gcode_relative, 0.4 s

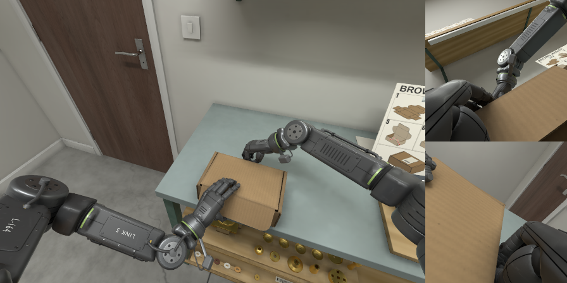R 588 -55 45, -10 15 -98, 41 91 10, 0, tips 10 38 102, 19 41 105, 3 44 105, -10 42 102, -23 44 92. L 440 -2 55, 65 -55 -52, -49 22 -84, 81, tips 15 20 98, 17 -87 105, 3 -89 105, -11 -89 102, -23 -87 86. Base. Head 7 42. Camera 137 11 550, 73 10 -67, 13 -99 0

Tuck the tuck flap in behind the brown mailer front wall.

T2 G91 G1 X6.7 Y-1.1 Z20.0 A1.8 B3.9 C1.3 S80.6
T2 M100 (thumb) -0.3 -7.3 2.1
T2 M100 (index) -0.1 5.7 1.2
T2 M100 (middle) 0.0 -2.1 -1.3
T2 M100 (ring) 0.1 4.4 0.2
T2 M100 (little) -0.2 3.6 1.9
